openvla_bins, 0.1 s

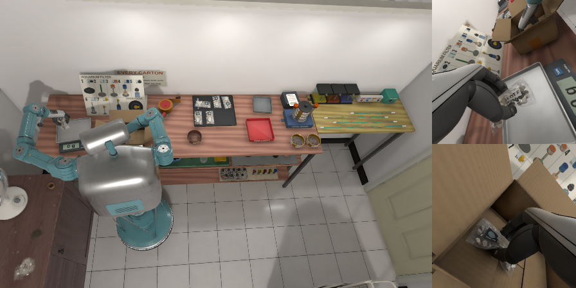R -668 -36 1916, -10 49 87, -7 -87 48, 19, tips 16 27 124, 22 61 126, 4 61 126. L -996 -139 1796, -9 49 87, -83 44 -34, 24, tips 16 -25 124, 21 -62 125, 4 -64 125. Base. Camera 1734, 10 -49 -87

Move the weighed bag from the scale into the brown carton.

128 128 128 128 128 128 10 128 126 128 128 130 128 128 130 128 127 130 131 128 128 128 24 128 128 128 128 128 128 128 128 128 128 128 128
